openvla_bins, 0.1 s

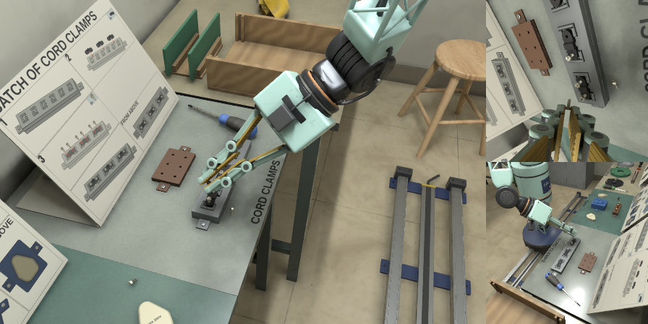R -56 32 855, -73 59 35, 60 79 -9, 7. Camera 726, 0 -70 -71

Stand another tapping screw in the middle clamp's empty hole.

132 122 134 109 130 142 1
